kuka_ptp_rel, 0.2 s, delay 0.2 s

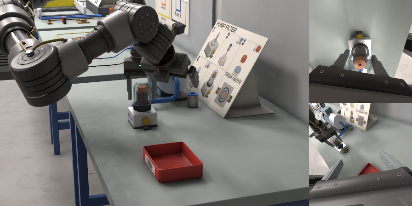R joints 32 78 -12 112 -67 23 -107, 480 -399 233, 41 67 -63, 82 -57 -7, 110. L joints 107 -18 -115 84 -61 20 89, 455 -101 97, 0 0 -100, -97 23 0, 66. Torso joints 746. Base. Camera 138 -1658 596, 21 93 -31, 97 -23 -1

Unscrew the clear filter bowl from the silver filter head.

R: PTP_REL {A1 -0.08, A2 0.10, A3 0.07, A4 -0.02, A5 0.06, A6 0.11, A7 -0.01}
L: PTP_REL {A1 0.56, A2 -0.46, A3 -0.74, A4 -0.06, A5 0.69, A6 0.66, A7 -23.27}
L: GRIP(65.2)
